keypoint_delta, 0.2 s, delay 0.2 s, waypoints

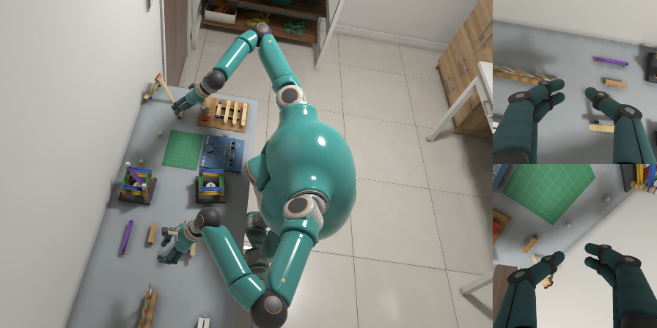R -100 1211 1097, -54 84 8, -63 -34 -69, 30, tips 0 -24 145, 12 23 146, -12 22 146. L -95 1212 490, -55 83 -9, -8 5 100, 30, tips 0 24 145, 12 -23 146, -12 -23 147. Base. Camera 1421, 11 81 57, 99 -14 0

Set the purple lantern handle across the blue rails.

R500500500503501503497498496t500500500i500501500m500500500 L445534518523513498496500510t500499501i500500500m500499499 B500500500
